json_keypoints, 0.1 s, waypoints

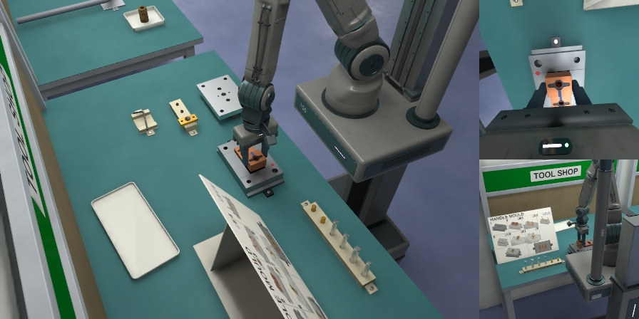R 378 30 77, 0 0 -100, 100 7 0, 50. Base. Camera 725 729 943, -26 -61 -75, -91 41 -1
{"arm": {"points": [378.1, 30.3, 196.8, 343.5, 28.1, 76.8, 413.0, 32.6, 76.9]}, "base": [0.0, 0.0, 0.000]}

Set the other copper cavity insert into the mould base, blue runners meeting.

{"arm": {"points": [378.1, 28.2, 168.8, 348.6, 26.4, 48.7, 408.1, 30.3, 48.9]}}
